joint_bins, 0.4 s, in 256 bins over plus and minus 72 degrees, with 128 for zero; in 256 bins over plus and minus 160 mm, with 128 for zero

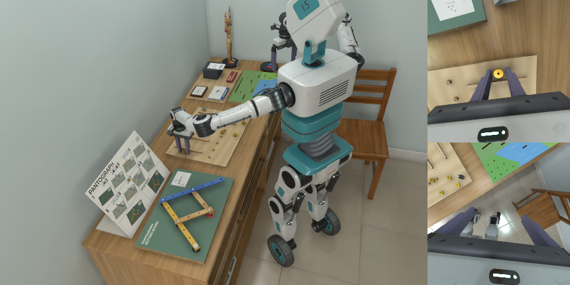R joints 109 37 -89 105 -72 98 -111, 417 -143 331, 0 0 -100, 0 -100 0, 128. L joints 56 69 -74 74 -97 71 130, 444 523 28, 0 0 -100, 81 59 0, 38. Torso joints 391. Base. Camera -918 1071 1344, 66 -36 -66, -53 -84 -8

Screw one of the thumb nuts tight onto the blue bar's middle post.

128 128 128 128 128 128 128 255 128 128 128 128 128 128 128 33 128 128 128 128
